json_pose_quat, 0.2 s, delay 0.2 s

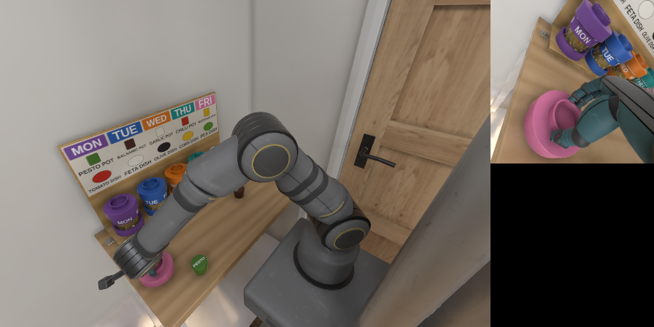R 414 278 919, 0 0 -100, 87 -50 0, 43, tips 13 11 104, 18 67 105, 3 68 105. Base. Camera 2 372 1486, 53 -62 -58, -77 -64 -2
{"arm": {"position": [0.414, 0.278, 0.919], "rotation": [0.000, 0.865, 0.501, 0.003], "gripper": 0.043, "thumb": [0.013, 0.011, 0.104], "index": [0.018, 0.067, 0.105], "middle": [0.003, 0.068, 0.105]}, "base": [0.000, 0.000, 0.000]}

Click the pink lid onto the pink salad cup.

{"arm": {"position": [0.429, 0.227, 0.964], "gripper": 0.027, "thumb": [0.015, 0.039, 0.097], "index": [0.018, 0.049, 0.102], "middle": [0.004, 0.057, 0.103]}}
